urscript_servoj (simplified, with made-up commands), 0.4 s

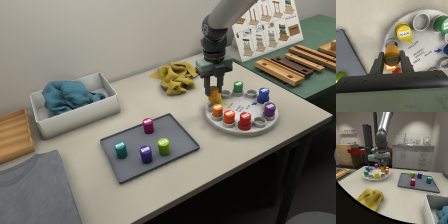R joints 42 38 -32 105 27 45 12, 241 -470 862, 0 -1 -100, -98 18 0, 33. Torso joints 481. Base. Camera 715 156 1361, -34 -73 -60, -87 48 -9
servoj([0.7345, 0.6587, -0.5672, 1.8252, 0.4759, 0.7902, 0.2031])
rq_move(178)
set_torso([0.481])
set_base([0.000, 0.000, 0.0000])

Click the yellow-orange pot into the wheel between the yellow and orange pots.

servoj([0.7679, 0.7236, -0.5215, 1.8368, 0.5218, 0.7133, 0.1683])
rq_move(201)
